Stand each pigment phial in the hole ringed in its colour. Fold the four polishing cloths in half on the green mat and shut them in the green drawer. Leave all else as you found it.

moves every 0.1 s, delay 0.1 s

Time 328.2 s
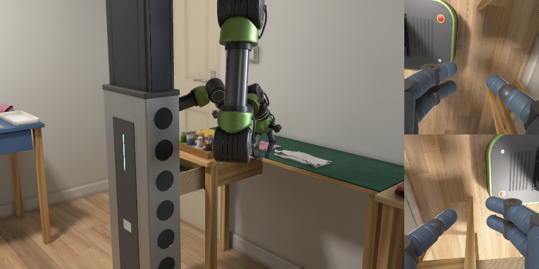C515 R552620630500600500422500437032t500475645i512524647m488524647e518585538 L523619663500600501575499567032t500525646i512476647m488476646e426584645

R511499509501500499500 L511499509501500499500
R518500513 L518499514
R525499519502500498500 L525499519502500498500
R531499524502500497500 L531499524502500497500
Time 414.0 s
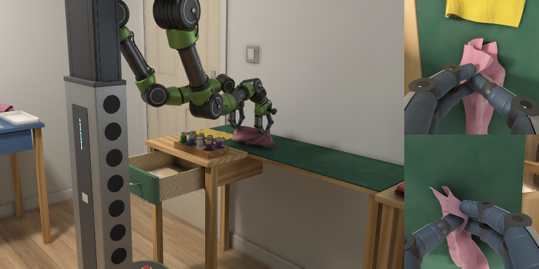C515 R567625737505600505422507438000t500484642i512496642m488497644e500577653 L540625770505600504575493565000t500506646i512497647m488497647e444578721

R499496499 L499495499
R499492499500500499500 L499492499
R499486499 L498485499501500499500
R498480498501500498500 L498480499
R498476498 L498476499502499498500
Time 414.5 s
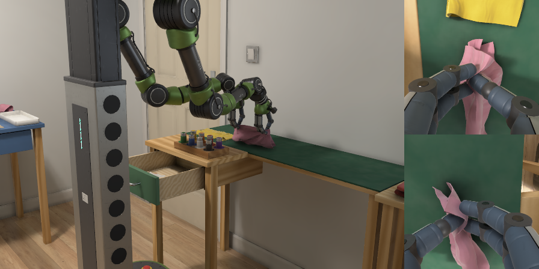C515 R567623737505600505422507438000t500484642i512496642m488497644e500577653 L540623770505600504575493565000t500506646i512497647m488497647e444578721

R498474498502500498500 L498474498
R498473498 L498473498502500498500
R498472498502501498500 L498472498502500498500
R498472498 L498472498
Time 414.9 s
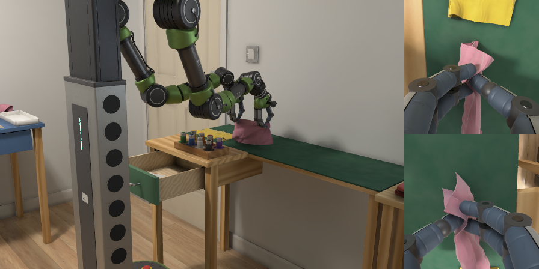C515 R567615736507600506422510438000t500484642i512496642m488497644e500578652 L539615770507600506575490566000t500506646i512497647m488497647e444578720

R498472498501500498500 L498472498501500498500
R498473498501500498500 L498473498501500498500
R498474499501500498500 L498474498
R498478499 L498479499501500499500
